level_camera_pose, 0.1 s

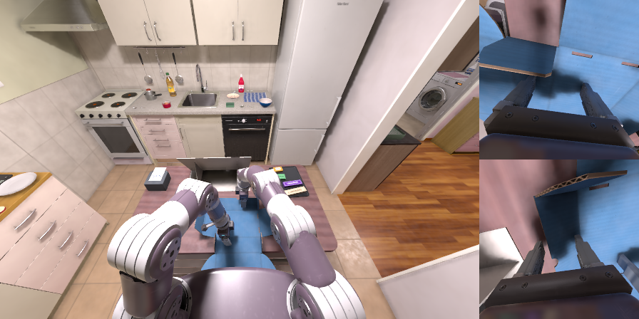R 22 839 526, 0 100 -5, 1 -5 -100, 60. L -57 855 338, 17 99 0, -1 0 100, 87. Base. Camera 1751, 0 69 73, 100 0 0
R506710381500600495501495400060 L486714334517599500499500600087 B500500500

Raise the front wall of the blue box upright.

R506712381500600496500496400060 L486716334518598500499500600088
